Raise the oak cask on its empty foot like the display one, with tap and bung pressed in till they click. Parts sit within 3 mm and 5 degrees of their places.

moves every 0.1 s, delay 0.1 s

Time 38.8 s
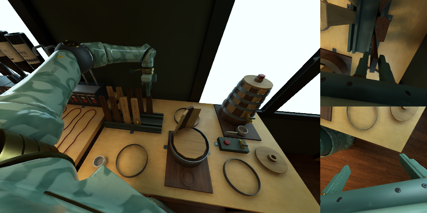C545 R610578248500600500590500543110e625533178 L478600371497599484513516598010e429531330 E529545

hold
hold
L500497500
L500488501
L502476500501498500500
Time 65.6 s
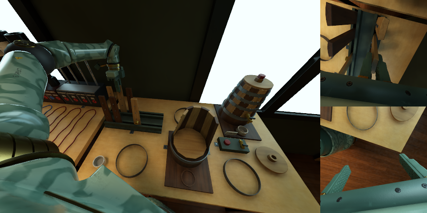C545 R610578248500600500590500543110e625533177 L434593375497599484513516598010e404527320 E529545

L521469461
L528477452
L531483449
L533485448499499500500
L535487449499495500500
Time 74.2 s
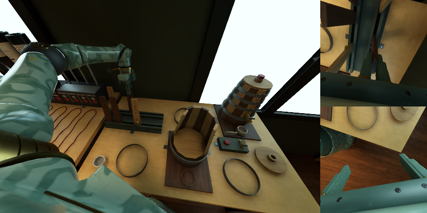C545 R610579248500600500590500543110e625533178 L448600375497599483513517598010e411530325 E529545

L515467497
L530464491
L542469479501498500500
L547478468501495500500
L546484460501493500500
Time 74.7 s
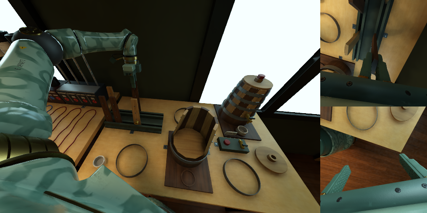C545 R610578248500600500590500543110e625533178 L464584368497599486509514599010e414521325 E529545

L542488455500492500500
L539489451500491500500
L536490448500491500500
L535491446501491500500
L535493446501492499500
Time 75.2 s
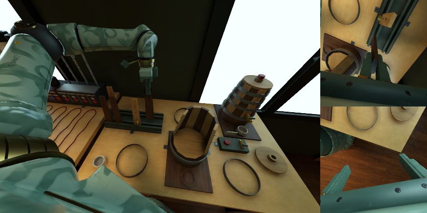C545 R610578248500600500590500543110e625533178 L484579342499599488494512599010e417519325 E529545

L535494446500492499500
L535494446500491500500e525493505
L536495447500491500500
L539495448500491499500
L541496449500491499500
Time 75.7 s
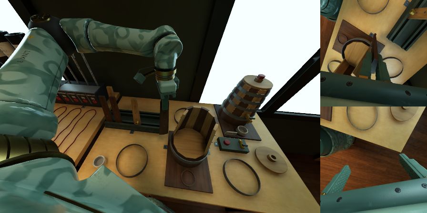C545 R610578248500600500590500543110e625533178 L505576313501600491477509597010e431516328 E529545

L544497452500491499500
L548498456500492500500
L550499462500492499500
L548500471500493499500
L542502480500494499500
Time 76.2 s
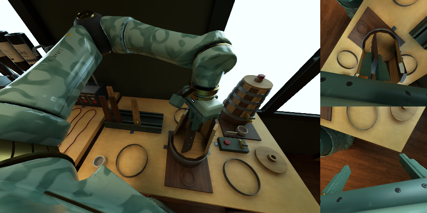C545 R610578248500600500590500543110e625533178 L527575295502600492465508593010e459515326 E529545

L532503490
L522503496500498499500
L511502500
hold
hold
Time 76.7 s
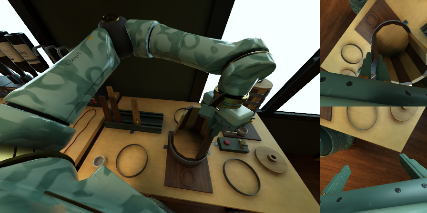C545 R610578248500600500590500543110e625533178 L537577293503600493461508592010e469516324 E529545

hold
L500505500499501500500
L501511501498501499500
L500515502498500499500
L499516502
L499516501
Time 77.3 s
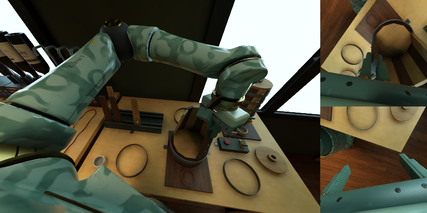C545 R610578248500600500590500543110e625533178 L538582293504599490462510592010e469520325 E529545

L499514500
L500508500
hold
L499500500
hold
